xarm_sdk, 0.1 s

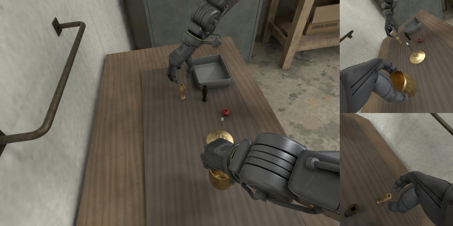R 660 -149 844, 0 1 -100, 89 46 0, 33, tips 12 16 104, 20 62 105, 5 63 105, -8 33 56, -18 33 49. L 566 202 872, 0 -1 -100, -53 85 -1, 48, tips 13 -7 104, 20 -68 105, 6 -69 105, -8 -36 47, -19 -35 43. Camera 625 433 1316, 11 -66 -74, -99 -5 -10
right.set_servo_cartesian([660.3, -149.4, 843.9, 179.9, -0.4, 117.5])
right.set_gripper_position(352)
right.move_thumb(12.5, 16.3, 104.2)
right.move_index(20.2, 61.9, 105.4)
right.move_middle(5.2, 62.6, 105.4)
right.move_ring(-7.9, 33.4, 55.8)
right.move_little(-18.3, 32.8, 49.5)
left.set_servo_cartesian([566.0, 201.9, 872.0, -179.7, -0.1, -148.0])
left.set_gripper_position(510)
left.move_thumb(12.9, -7.1, 104.5)
left.move_index(20.0, -67.6, 105.2)
left.move_middle(5.6, -68.5, 105.4)
left.move_ring(-8.3, -35.9, 47.1)
left.move_little(-18.8, -35.0, 42.6)

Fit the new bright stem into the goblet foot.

right.set_servo_cartesian([660.3, -149.3, 842.0, 179.8, -0.4, 117.5])
right.set_gripper_position(345)
right.move_thumb(12.6, 16.6, 104.2)
right.move_index(20.2, 61.3, 105.3)
right.move_middle(5.2, 61.6, 105.4)
right.move_ring(-8.0, 33.3, 55.8)
right.move_little(-18.1, 32.7, 49.1)
left.set_servo_cartesian([566.3, 201.9, 872.1, -179.7, -0.2, -148.0])
left.set_gripper_position(353)
left.move_thumb(15.1, -35.1, 99.5)
left.move_index(18.3, -54.5, 103.3)
left.move_middle(5.5, -54.5, 102.3)
left.move_ring(-9.2, -36.0, 47.4)
left.move_little(-18.6, -35.0, 42.5)
